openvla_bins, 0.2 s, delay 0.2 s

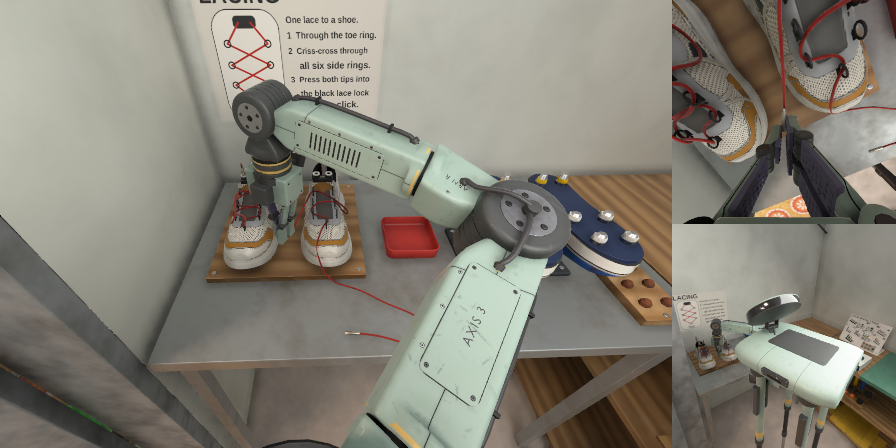R -108 13 603, -2 74 68, 89 33 -33, 5. Base. Head -17 41. Camera 516, 0 -75 -66

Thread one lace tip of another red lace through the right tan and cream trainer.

123 155 119 128 124 124 0 128 128 128 128 128
